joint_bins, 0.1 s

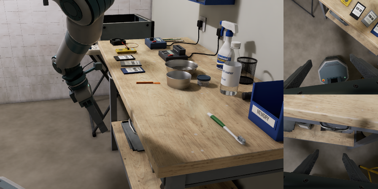R joints 13 71 -75 117 9 -63 121, 330 -496 81, 29 -29 -91, -71 -71 0, 80. L joints 91 10 -93 88 -89 87 -102, 603 -39 432, 0 0 -100, 0 -100 0, 128. Torso joints 834. Camera -380 -1073 603, 79 46 -41, 51 -86 2

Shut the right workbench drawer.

127 128 128 129 128 127 128 159 128 128 128 128 128 128 128 255 128
